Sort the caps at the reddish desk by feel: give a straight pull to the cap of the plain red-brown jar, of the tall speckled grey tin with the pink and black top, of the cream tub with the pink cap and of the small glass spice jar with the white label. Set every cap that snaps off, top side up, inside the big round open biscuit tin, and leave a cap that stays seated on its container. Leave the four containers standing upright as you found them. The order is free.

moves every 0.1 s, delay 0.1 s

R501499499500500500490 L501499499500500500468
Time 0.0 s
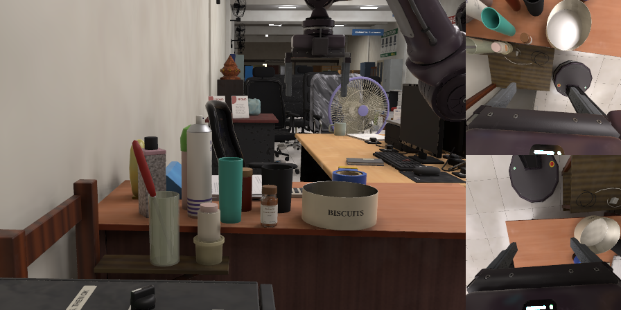C509 R640518541500600500400500503110e707433494 L547509524501600500600499497110e555442448

R495501498498503503500 L498503505500498500500
R486504498495507507500 L492510515501496501500
R479506498492509510500 L486517526501492501500
R475507498491511511500 L481521535502488501500
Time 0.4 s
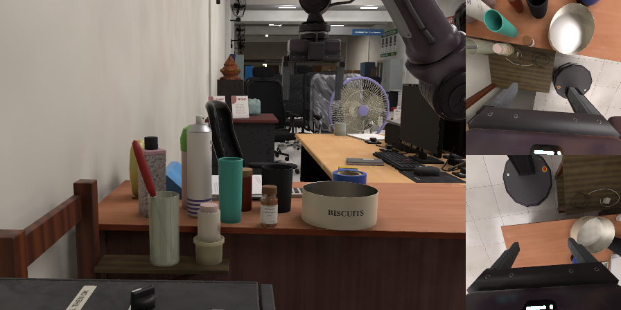C509 R636519540493600495401494510100e708435498 L544512529500600501600500502097e554443452

R475507498491512511500 L477521539503486501500
R476506497491511511500 L475519540503485501500
R476505497492511512500 L476517541503483502500
R475505498492511512500 L476515542503482502500
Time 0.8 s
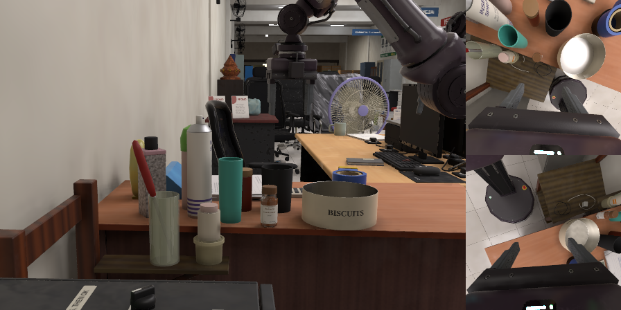C509 R624522540475595484406480529100e712443511 L534521547499600503597501524078e547446467

R476506498491511512500 L477514543503482502500
R475506498491511512500 L478515544503482502500
R475505498491511511500 L480517544504482502500
R476505498491512511500 L481519543504483502500
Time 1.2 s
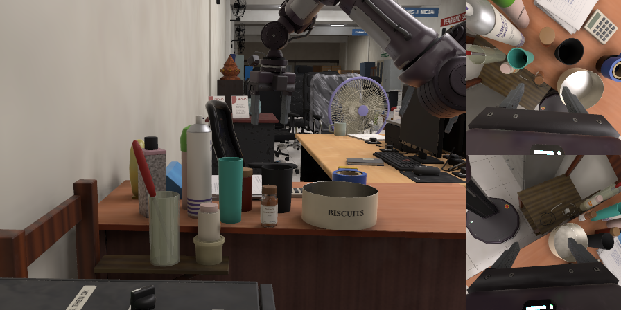C509 R614525540457588478416470546100e717453521 L524528564496600505588502547078e547450486

R476505498491512512500 L481523540503483502500
R476504499491511512500 L482527538503484502500
R476504500492511512500 L483531534503485501500
R475504499492511512500 L483534529503486501500
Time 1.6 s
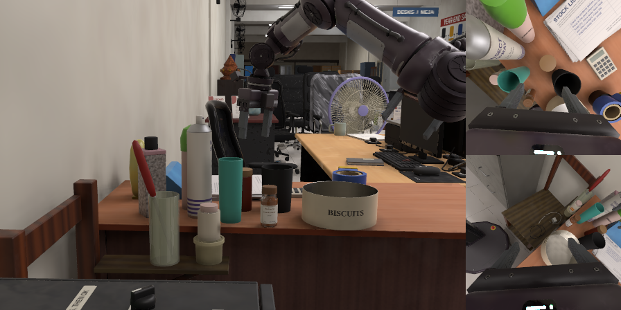C509 R602527540439575476432465564100e719466529 L516539583492599507573502568078e549459506

R476504498491511511500 L487531521503489501500
R476504499491511511500 L494525511502494501500
R477504499492512512500 L499515503502497501500
R477504499492512512500 L501505500
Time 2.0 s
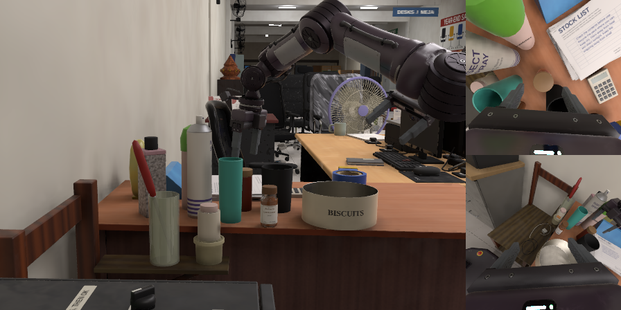C509 R589530541421558480453465581100e719478535 L509554593489599507560501580078e551470517

R477504500491511511500
R477504501491511511500
R477504501491511512500
R477504501492511512500
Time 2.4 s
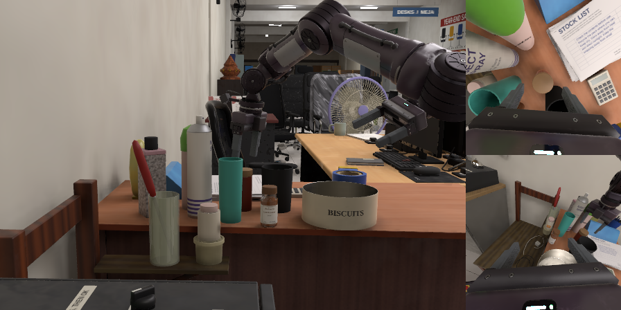C509 R578532542410541488474471592100e717492538 L510555593489599509560500580078e550471517

R478504501492512511500
R478504501491512511500
R478504502491512512500
R478504501492511512500
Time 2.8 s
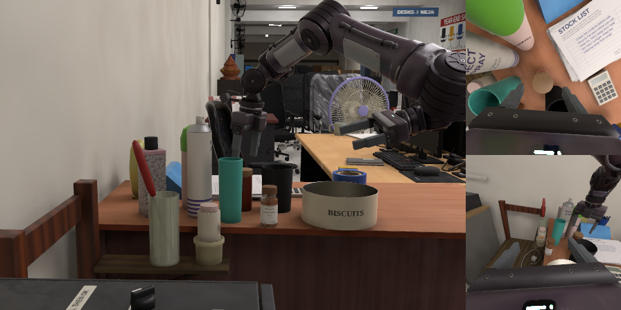C509 R568534543403524501496481598100e712506539 L510555593489599509560500580078e550471517

R479504501492511511500
R480504501491511511500
R483503502493510510500
R488502501495507507500
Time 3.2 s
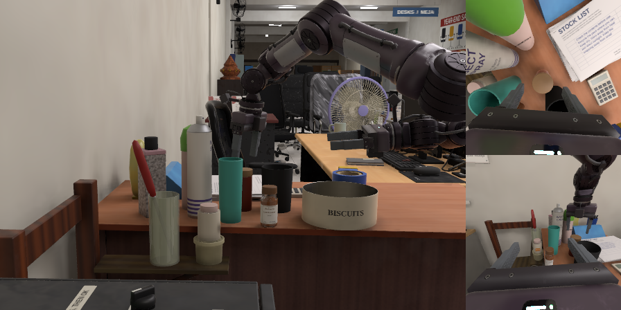C509 R558536544401508515515495599100e703521536 L509555593489599509560500580078e550471517

R493501500497504504500
R498500499499502502500
hold
hold
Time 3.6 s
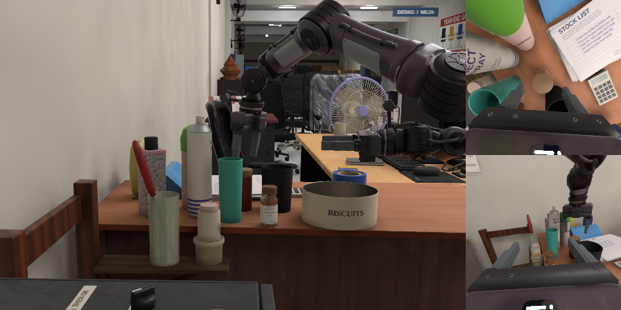C509 R555537545402503520520500598100e699526534 L509555593489599509560500580078e550471517

hold
L501499498
hold
R502498498 L502498497
hold
L502498497
hold
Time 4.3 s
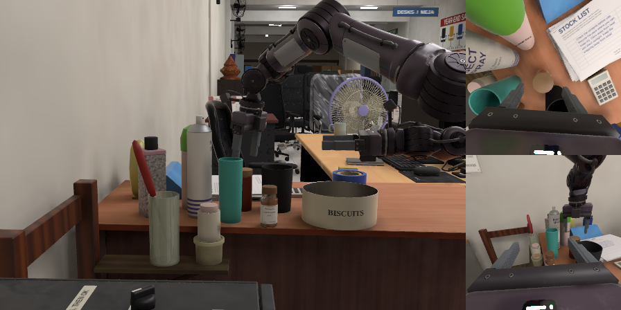C509 R555537544402503520520500598100e699526534 L510554593489599509560500580078e550471516

hold
L500508500
L498516500
L498517500
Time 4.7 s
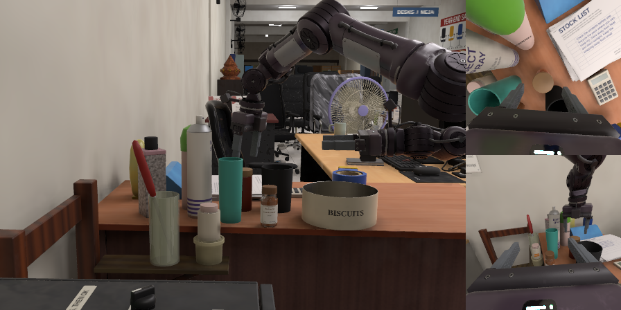C509 R555537544402503520520500598100e699526534 L510556593489599509560500580078e550472517

L500514499500500500500
L501513498
L502511498
L501506499
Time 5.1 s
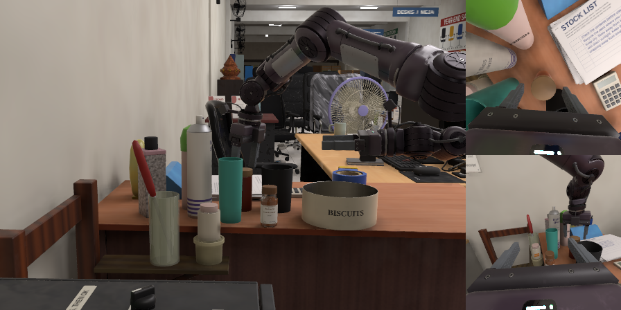C509 R555537544402503520520500598100e699526534 L509564593489599508560500580078e549475518

L501501499
hold
L502498498500500500460
L501498498500500500460
L501498498500500500460
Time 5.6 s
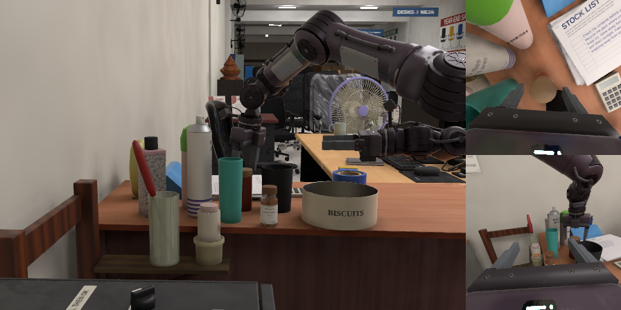C509 R555537544402503520520500598100e699526534 L509565593489599508560500580078e548476518

hold
hold
L501499499500500500460
L501499499500500500460
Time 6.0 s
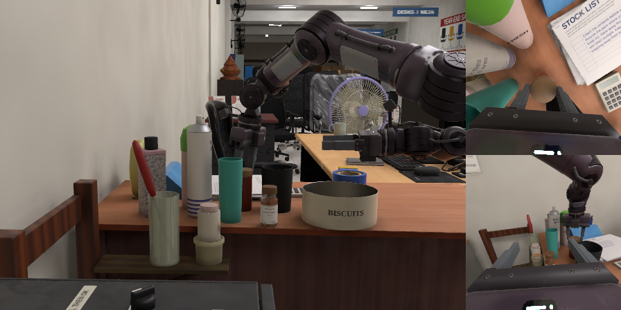C509 R555537544402503520520500598100e699526534 L509565593489599508560500580052e548476518

L501499498500500501490
L501498498500500501490
L501496498501500500490
L501493499
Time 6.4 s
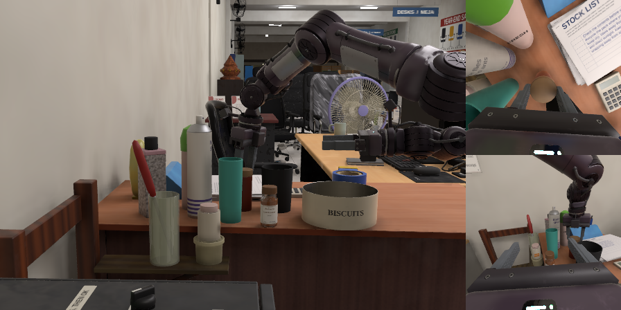C509 R555537544402503520520500598100e699526534 L509565593489599508560501580051e549476518

L501487499500500500500
L502484498
L502488499
hold
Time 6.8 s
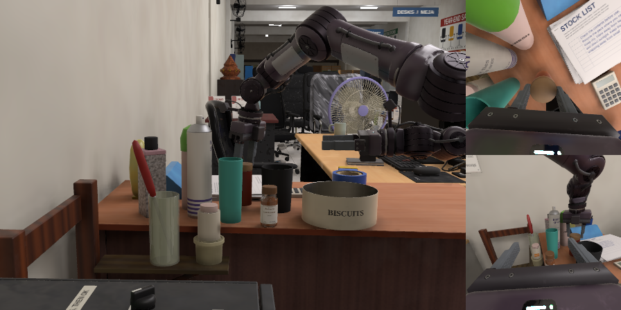C509 R555537544402503520520500598100e699526534 L509561593489599508560500580051e549474518

L501498498
hold
hold
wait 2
L501488498500502500500
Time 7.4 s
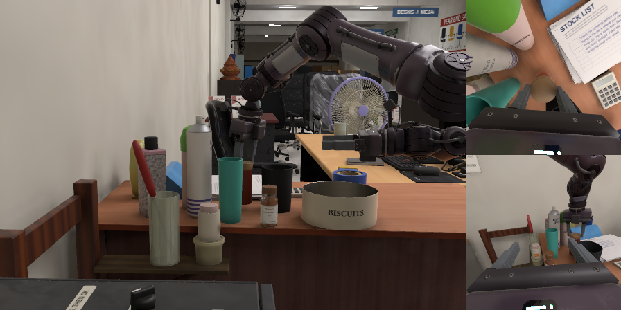C509 R555537544402503520520500598100e699526534 L509560593489599508560500580051e549474518

L501477498500505500500
L502464496500509500500
L502456493500512500500
L503452488500514501500
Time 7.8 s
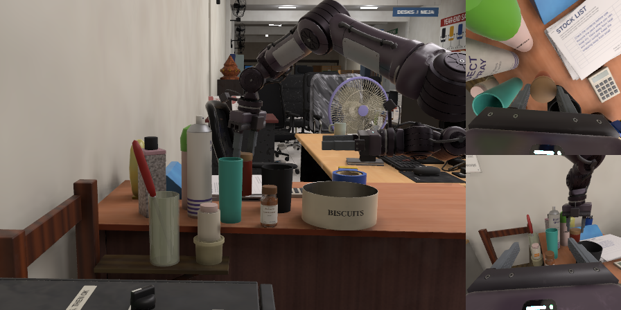C509 R555537544402503520520500598100e699526534 L509552593490599509566500575051e550470516

L506453482500516501500
L512457477500517500500
R501499498 L518463473500517500500
L524470471500517500500
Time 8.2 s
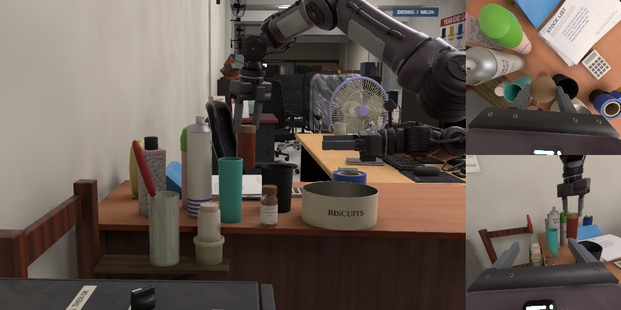C509 R555537544402503520520500598100e699526534 L510534587491599511580500560051e551458507

L528476469500517500500
L531482469499517500500
L532486469499517500500
L533489467499518499500
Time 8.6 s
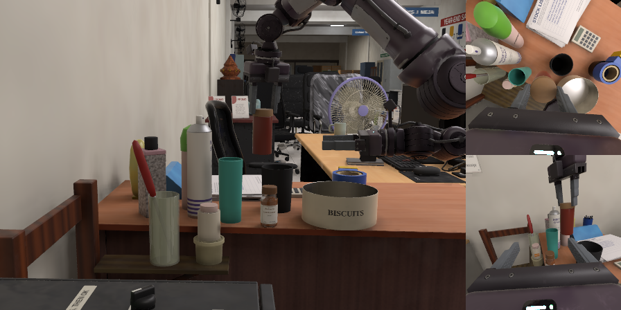C509 R555537544402503520520500598100e699526534 L523521573495599514594500533051e549449489

L534491465500518499500
L533495462500517500500
L533500461500517500500
L536507465499516500500
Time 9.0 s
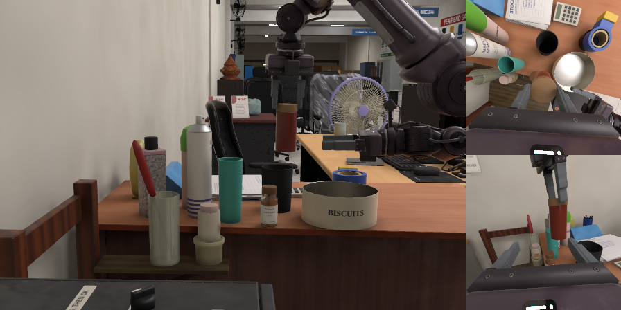C509 R555537544402503520520500598100e699526534 L537517558499599515600500506051e546447471

L538513471499515500500
L536515481499512500500e494508487
L531514489500508499500e496505496
L524510494500504499500e496504501
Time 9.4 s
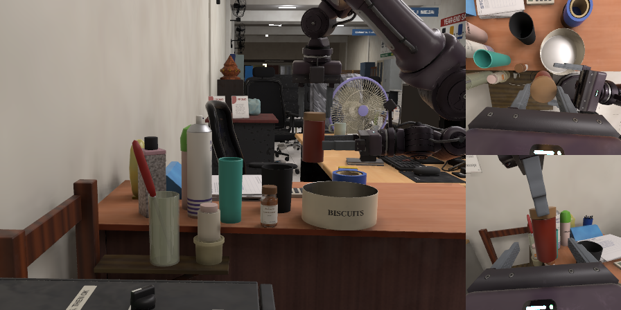C509 R555537544402503520520500598100e699526534 L552522545502599514599501484051e543451460

L517506496500502500500
L509502497
hold
hold
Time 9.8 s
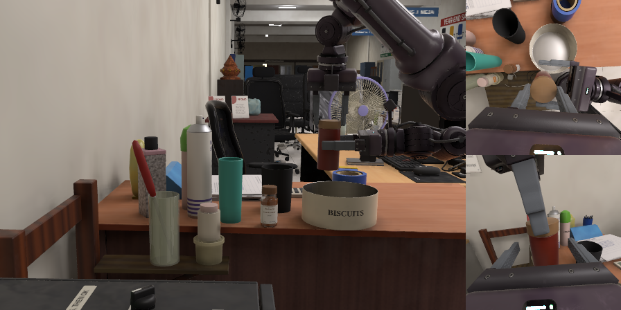C509 R555537544402503520520500598100e699526534 L559526544503599514598500480051e542452459

R501499500500500500460
R502499501500500500460
R502499501500500500460
hold
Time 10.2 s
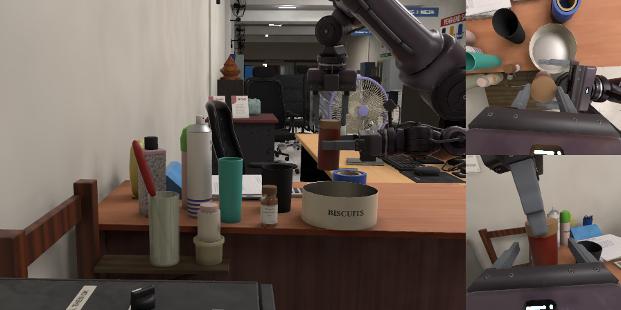C509 R555537545402504520520500598096e699526534 L559526544503599514598500480051e542452459

R501499499500500500468
R501499499500500500476
hold
hold
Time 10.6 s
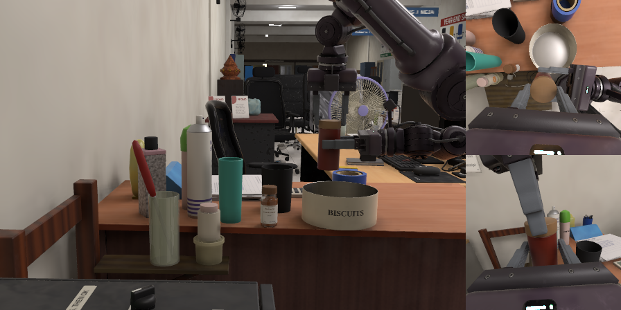C509 R555537545402504520520500598059e699526534 L559526544503599514598500480051e542452459

hold
R501499499500500501497
hold
R501499499500500500496
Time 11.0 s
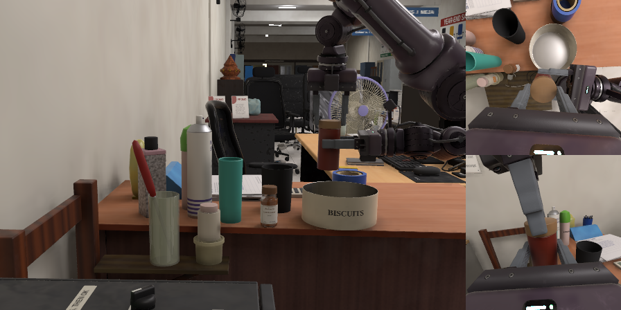C509 R555537545402503520520500598051e699526534 L559526544502599514598500480051e542452459

R501499499500500500490
hold
hold
L502496498
L502494498
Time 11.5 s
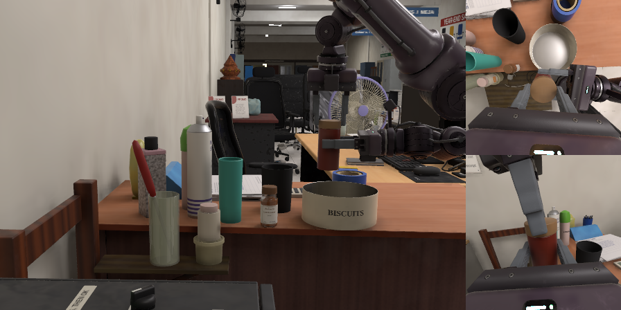C509 R555537545402503520520500598051e699526534 L559526544503599514598500480051e542452459

L502491499
R501498499 L501491499
L501492499
L501493499
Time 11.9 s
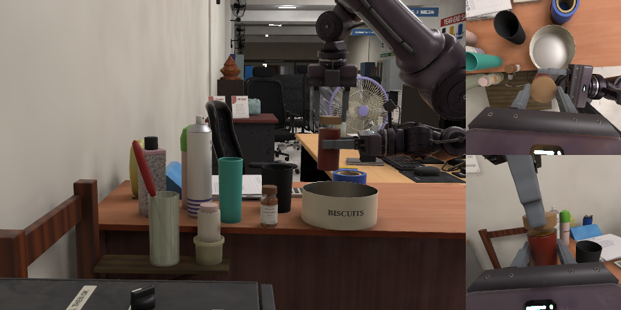C509 R555537545402503520520500598051e699526534 L559523544503599514598500480051e543451459

L501495499
hold
hold
hold
R511499493 L505496507
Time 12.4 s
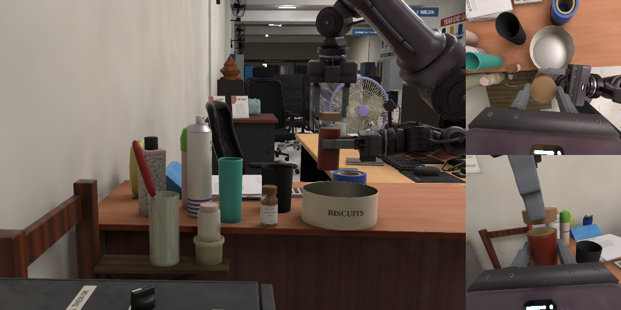C509 R555537545402503520520500598051e699526534 L559521544503599514598500480051e543451459

R522500486 L509494518500499500500
R533501481 L515503529500497500500
R539502477 L518516535500495500500
R542503474 L516529534501494500500e498506543
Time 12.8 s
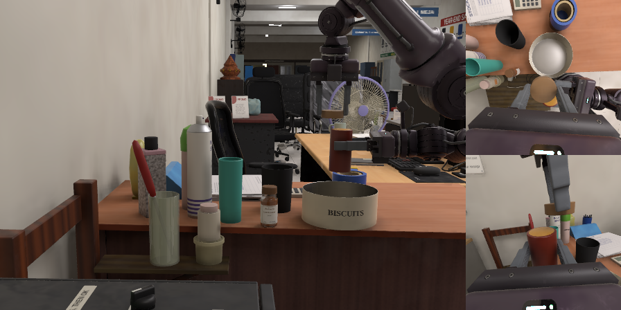C509 R564537540402504520520500598051e707527535 L563521551502599513598500482051e545448467

R542503472e535500498 L512538529501493499500e493515541
R542503471501500500500 L509544524501493499500e494516537
R542502472 L506546521501493500500
R541502473 L505547519501493500500
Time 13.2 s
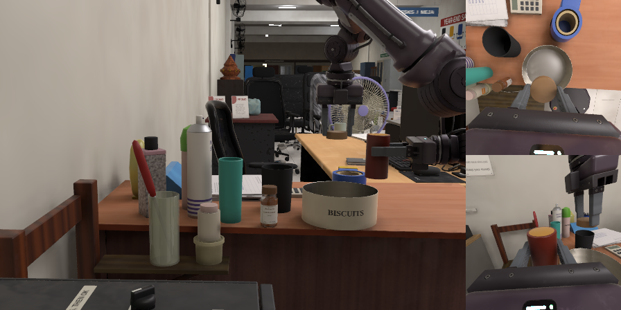C509 R582539528402504521521500598051e724527533 L568538565502599513600500492051e545452485

R537503476 L504548518501493500500
R528502482 L502549517501494500500
R519501487 L501549516501494500500e501524533
R509500493 L501547515e500528530
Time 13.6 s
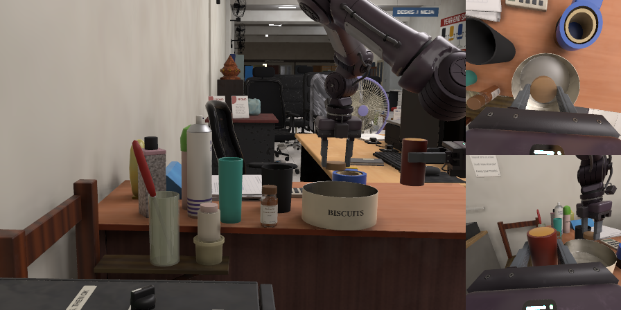C509 R598540518402503521521500598051e738529528 L570560574500599513600500502051e546458500

L500545513501498500500
R501499499 L500538508
R501499498 L500529503
L501521500
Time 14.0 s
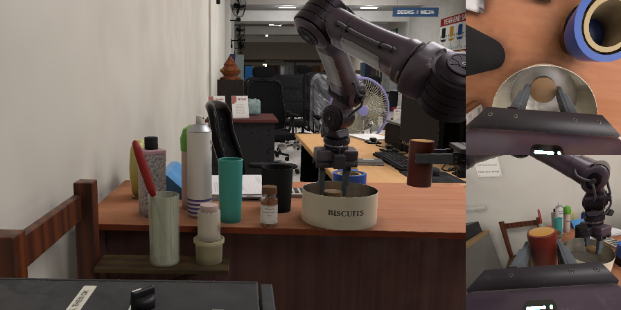C509 R600541517402504521521500598051e740529527 L570580580499599513600500506051e547469512

L501516499
L500512499
L500509499500500500515
L501504499
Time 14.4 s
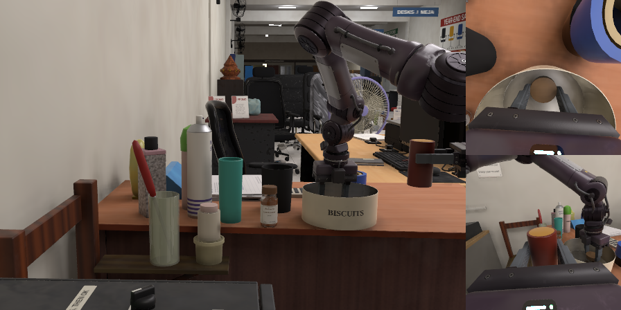C509 R600541517402503521521499598051e740529527 L570588580499599514600500506051e547473515

hold
hold
hold
L500499499
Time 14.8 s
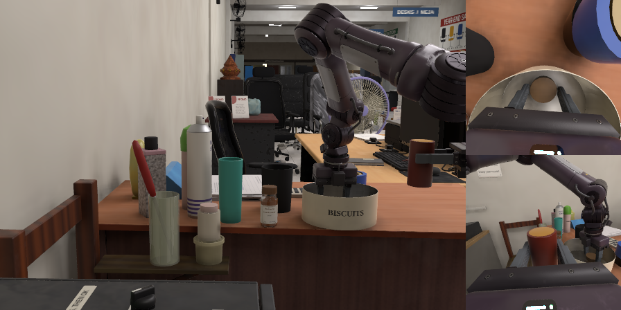C509 R600541517402503521521499598051e740529527 L570589580499599513600500506066e548473516

hold
hold
hold
hold
L501486499
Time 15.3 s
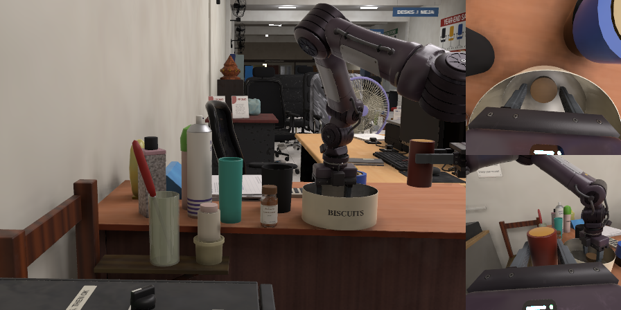C509 R600541517402503521521499598051e739529527 L570589580499599513600500506066e548474516

R500499500 L501472498
R492498504 L503462495
R481497510 L505456491500500500509
R471497517 L504452488
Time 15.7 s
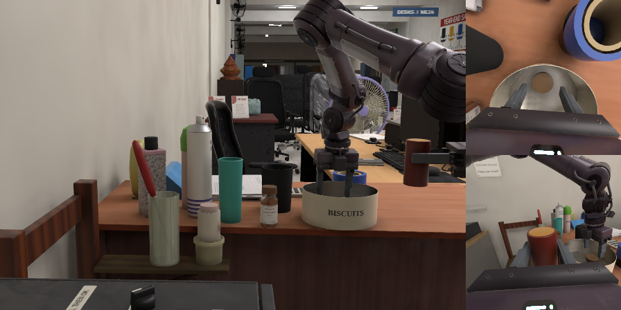C509 R597540518402503521521499598051e738529528 L571576579500599514600500506066e546469511

R463496522e467495512 L503451484
R459495524e463494511 L500451483500501501500
R459495524e463496508 L496451484500502501500
R459495525e463498505 L493451483500505500500
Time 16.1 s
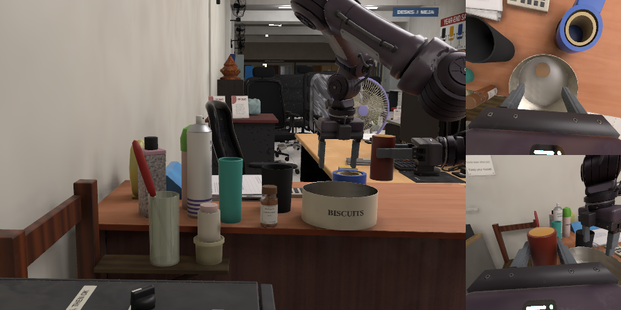C509 R580539529402503520520499598051e724528533 L571555573499599515600500505075e543461499

R460495525e462497503 L491451481499508500500
R461495523499500500500e463496501 L490453478499509501500
R465496520 L489456475500510501500
R474496516 L488461469500511501500e503488464
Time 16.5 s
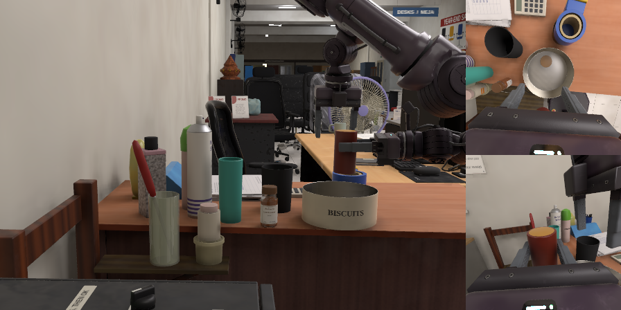C509 R562537540402503520520500598051e707527535 L566534564501599515600500493075e541456485

R483497510 L487467463499510501500e508484459
R493497505 L489480458499507500500e506490457
L491497458499504500500e504496459
L494513473e500502476
